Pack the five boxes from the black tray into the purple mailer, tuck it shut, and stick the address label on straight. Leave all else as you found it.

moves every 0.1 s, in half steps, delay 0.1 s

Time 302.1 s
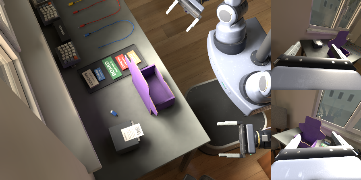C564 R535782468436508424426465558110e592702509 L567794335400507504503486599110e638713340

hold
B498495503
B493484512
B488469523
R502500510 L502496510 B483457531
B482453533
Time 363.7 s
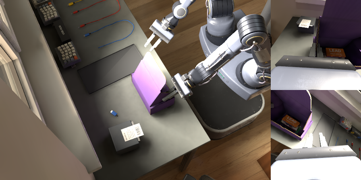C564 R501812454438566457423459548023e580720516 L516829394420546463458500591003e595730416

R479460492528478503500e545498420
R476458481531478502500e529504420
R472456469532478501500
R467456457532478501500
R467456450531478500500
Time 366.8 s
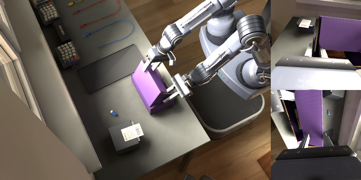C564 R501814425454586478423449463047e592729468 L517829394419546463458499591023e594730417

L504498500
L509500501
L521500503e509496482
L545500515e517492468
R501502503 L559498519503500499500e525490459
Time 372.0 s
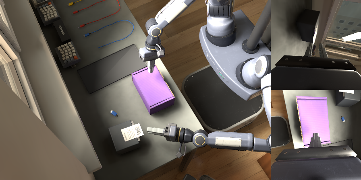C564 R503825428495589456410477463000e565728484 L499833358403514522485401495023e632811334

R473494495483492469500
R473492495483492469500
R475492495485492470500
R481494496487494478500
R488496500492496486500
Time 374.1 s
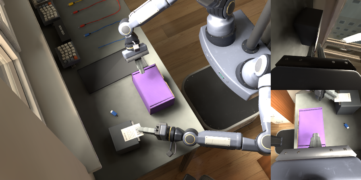C564 R494823426528576442410500457000e543740484 L489837360403514521485401495011e622816336

L502498501500500500497
hold
L501498503500500500497
hold
L502504501
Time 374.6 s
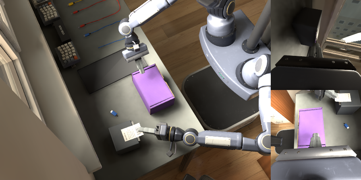C564 R494823426528576442410500457000e543740484 L489836360403513521486401495000e622816336

L503500502
L506496501
L512486500
L517472499
L517460499
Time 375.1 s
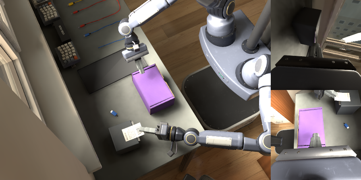C564 R494823426528576442410500457000e543740484 L490835360403513521485401495000e623814336

L519454504
L525456517500498500500
L534466537
L546482560500498500500e533534499
L552494577500496500500
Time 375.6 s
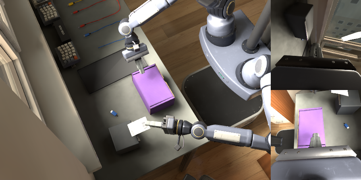C564 R494823426528576442410500457000e543740484 L497825365403514520485401494000e629807334

L551500586500496500500
L546500586499496502500
L542500590499496502500
L533500592500496500500e475566522
L524502596500496500500
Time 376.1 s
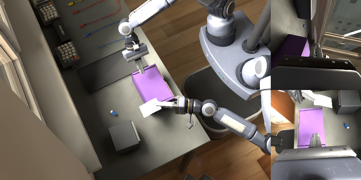C564 R494823426528576442410500457000e542740484 L510825389402514516485401494000e633829338

L514504597500496500500
L511504599500496500500
L507504593500496500500e424536538
L506502571e439516529
L505500547500498500500e457512521
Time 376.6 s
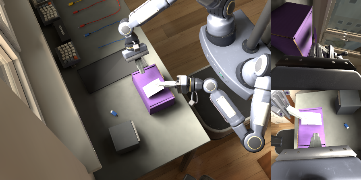C564 R494823426528576442410500457000e542740484 L513826414402514512486401493000e617844347

L503500523
hold
hold
hold
hold
R505504491 L500502500
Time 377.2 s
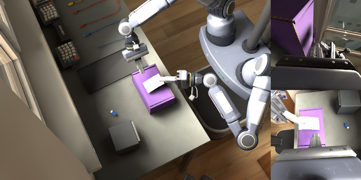C564 R494823426528576442410500457000e542740484 L514826418402514511486401493000e611846350

R511512478 L499506502
R517522459500502500500e502510469 L499512502500502500500
R522528448 L499516502
R522532448 L500518500500502500500
R519530456500502500500 L501516503
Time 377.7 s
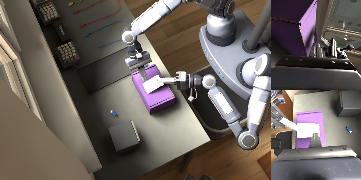C564 R498828416527576442410500457000e543742479 L513829418402514512485401493000e613848351

R513526475 L502508501
R505520491
R503514499
R500512500 L501498503500502500514
hold
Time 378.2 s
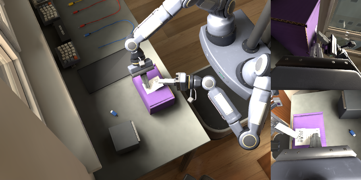C564 R500833411527576441409500458000e542744475 L513831418402514512485401493000e614849351

hold
R502512501
hold
hold
L509500501
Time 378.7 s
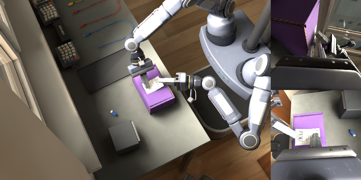C564 R500833411527576441409500458000e542745475 L513831418402514513485401494014e614849351

L517498499
L531494495
R502510501 L543490495
R506502501 L543486495
R513494505 L534484497
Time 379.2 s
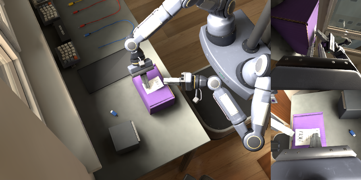C564 R500833411527576441409500458000e542745475 L520829417402514513485401493014e619849349

R531496514 L520488498
R542498520 L509492501
R532506517
R514512508
R505510503
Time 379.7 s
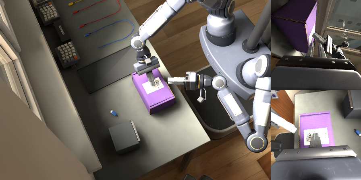C564 R506833414526576441409499458000e546740478 L524827417402514513485401493014e621847348

R507510504
R517502510
R530496516
R535498516
R530504513
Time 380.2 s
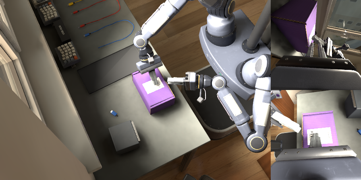C564 R511833416527576441409500458000e547738479 L524828417402514513485401493014e621847348

R517508510
R508510507
L502500501
hold
hold
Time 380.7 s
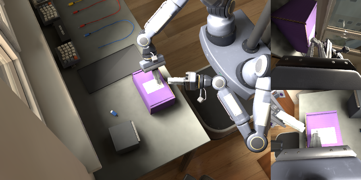C564 R513834417526576441409499458000e548737481 L524828417402514513485401493014e622847348

hold
R501492505 L507492488499500502540
R496474514503500499540e512492503 L515482471499500502540
R477458538500500500540e509488517 L526468448500500500540
R461456565500498500540 L535458430498500499540e584442461
R451458582500500500540 L537456422498500499540e601444472
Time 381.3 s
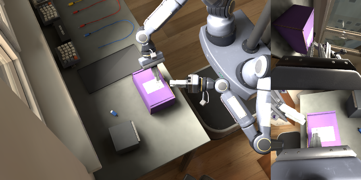C564 R511829421527576441409500458000e550735483 L527824410402513513486401493014e629842343

R448460588500500500540 L533456424500500500532e599434478
R446460587500500500531 L528464442e581436485
R449464581 L518478462e555456493
R462472564 L509490482e523480500
R474482543 Le507496500
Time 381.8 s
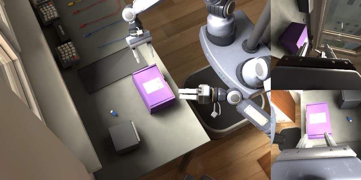C564 R497818444527576441409500458060e547734494 L535814392402514513485401494060e652826338

R488490521
hold
hold
R502500501
hold
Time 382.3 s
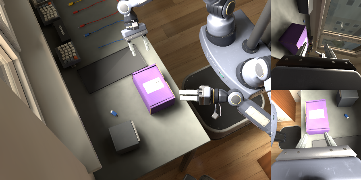C564 R493816449527576441409500458060e546734496 L535814392402514513485401494060e653825338

hold
hold
hold
hold
hold
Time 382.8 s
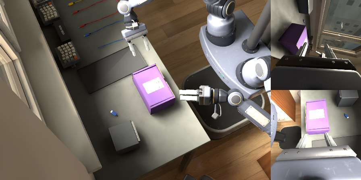C564 R493816449527576441409500458060e546734496 L535814392402514513485401494060e653825338

done
